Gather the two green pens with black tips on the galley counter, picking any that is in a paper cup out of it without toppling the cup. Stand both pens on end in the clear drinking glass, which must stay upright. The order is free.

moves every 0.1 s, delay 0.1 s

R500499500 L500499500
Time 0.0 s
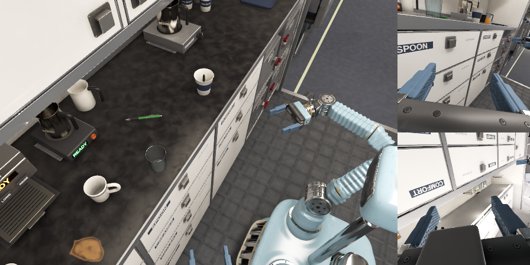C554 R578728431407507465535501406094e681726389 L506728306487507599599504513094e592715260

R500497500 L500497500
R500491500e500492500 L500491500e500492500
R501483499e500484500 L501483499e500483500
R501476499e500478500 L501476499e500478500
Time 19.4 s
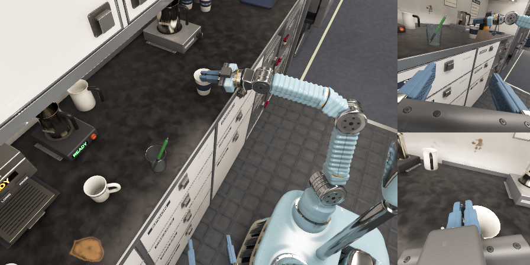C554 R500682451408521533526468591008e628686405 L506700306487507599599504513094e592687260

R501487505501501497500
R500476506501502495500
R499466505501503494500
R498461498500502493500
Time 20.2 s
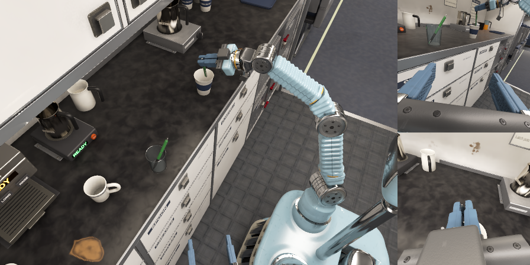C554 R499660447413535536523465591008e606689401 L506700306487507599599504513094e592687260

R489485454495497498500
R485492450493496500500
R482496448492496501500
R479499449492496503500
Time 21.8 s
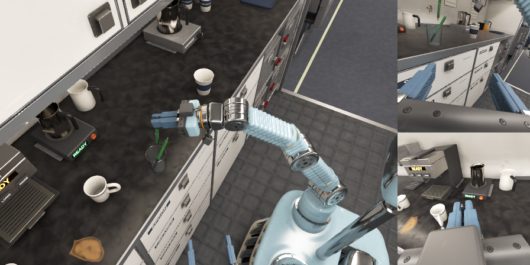C554 R466655374402520507507499600008e582697375 L506700306487507599599504513094e592687260

R501498499
hold
hold
hold
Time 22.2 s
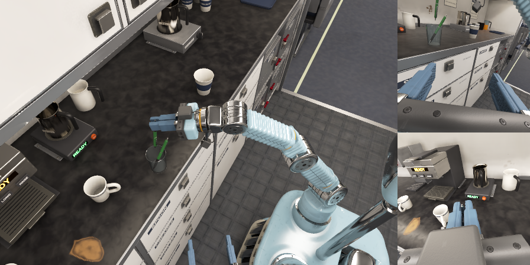C554 R465656372402520506507500600008e581698374 L506700306487507599599504513094e592687260

hold
R503498502
hold
R503498502
hold
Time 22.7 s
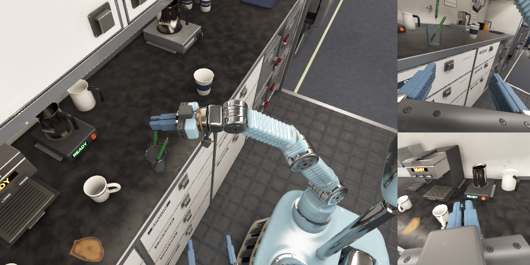C554 R465656373402520507507500600008e582697375 L506700306487507599599504513094e592687260

hold
hold
R500503499500500499500
R497509498500501498500
R493518497500502496500
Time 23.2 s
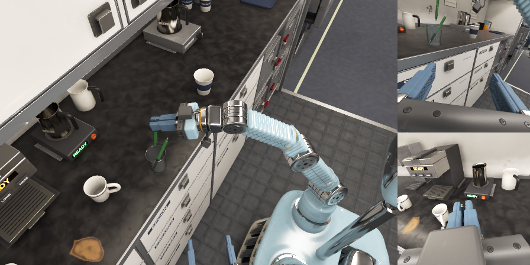C554 R464658372403521507507500600008e582697375 L506700306487507599599504513094e592687260

R491525495500502494500
R490529494500503493500
R490528494500503493500
R491526495500503494500
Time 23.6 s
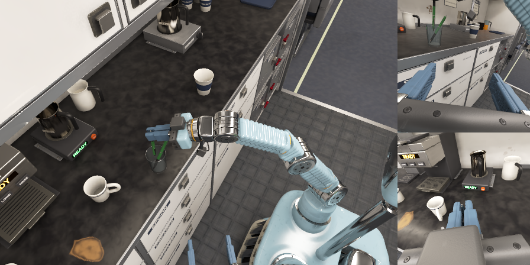C554 R460668370405529510511499599008e580699373 L506700306487507599599504513094e592687260

R492522497500502495500
R495516498500502496500
R496512498500501497500
R498508498500501498500
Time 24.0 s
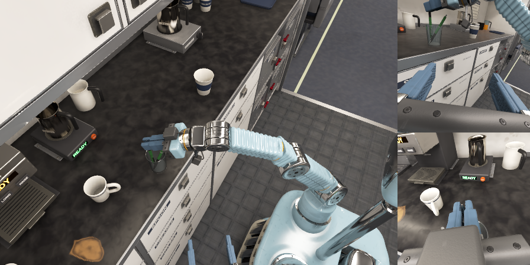C554 R457677369408536513514498599008e576702370 L506700306487507599599504513094e592687260

R499506499500501498500
hold
R501501500
hold
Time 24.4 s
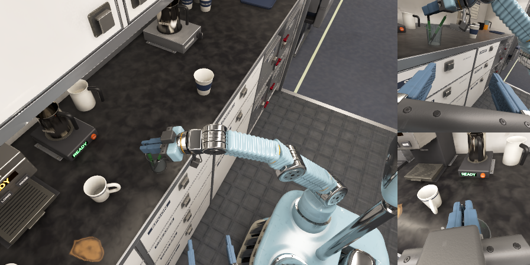C554 R456680368408538514515498599008e573705369 L505700306487507599599504513094e592687260

hold
R502499501500500500532
hold
hold
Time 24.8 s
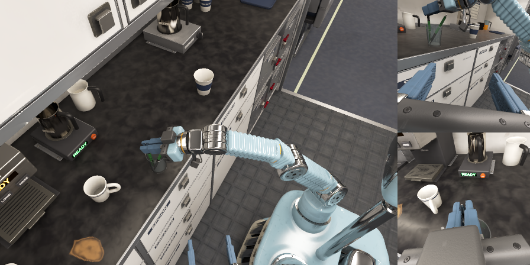C554 R456680368408537514515498599016e574704369 L506700306487507599599504513094e592687260

R501498500
hold
hold
R503497501
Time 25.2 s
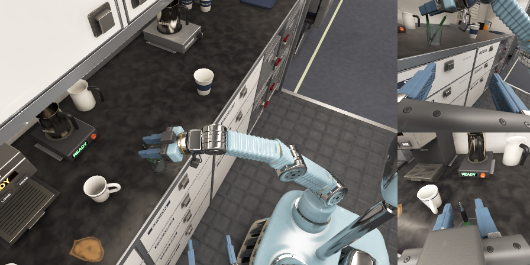C554 R456680368408537514515498599040e574704369 L506700306487507599599504513094e592687260

R506493500500499501500
R510487499500498501500
R516479497500497501500
R520473497500496502500
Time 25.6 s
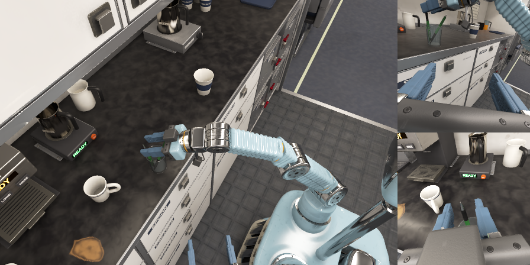C554 R458676368408537513513498599040e576702370 L506700306487507599599504513094e592687260

R516475499499497504500
R511483500498498503500
R511497495498499499500
R517507490498500495500
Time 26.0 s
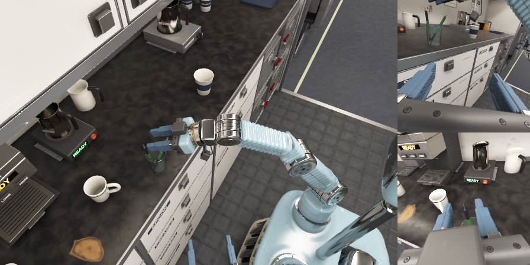C554 R463669367406534509509500600040e580699371 L506700306487507599599504513094e592687260

R526514487498500491500e526483496
R533516490498500489500
R535514496499500490500
R532509503500500493500
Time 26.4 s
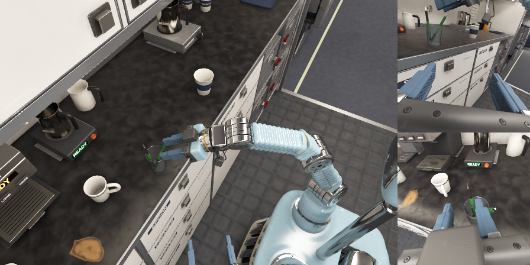C554 R474674362411545507509501600040e591692371 L506700306487507599599504513094e592687260

R531503505
R530497503
R524494502
R516495501501500500500
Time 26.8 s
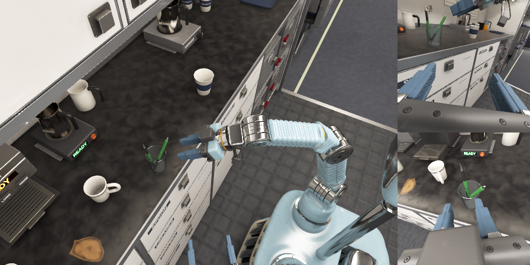C554 R486676364413549507509501600040e604686375 L506700306487507599599504513094e592687260

R507497501
hold
hold
R502498500
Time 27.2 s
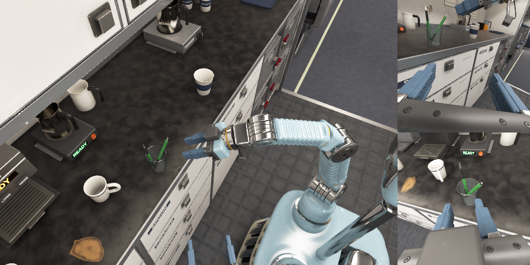C554 R489675364413549508509500600040e608685376 L505701306487507599599504513094e592687260

hold
hold
hold
R501498500
hold
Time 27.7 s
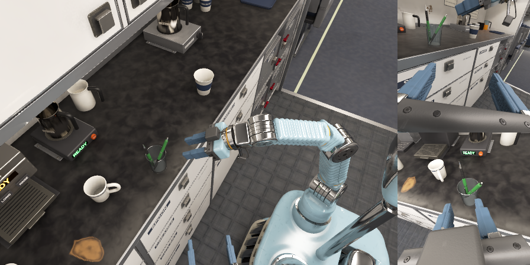C554 R489675364413549508509500600040e608685376 L506700306487507599599504513094e592687260

hold
hold
hold
hold
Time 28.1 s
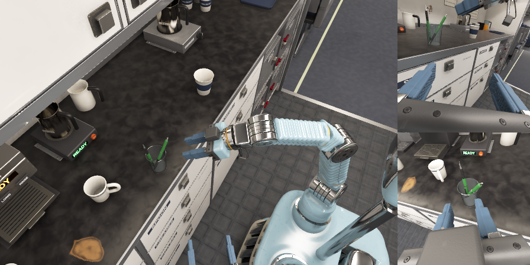C554 R489675364413549508509500600040e608685376 L506700306487507599599504513094e592687260

done
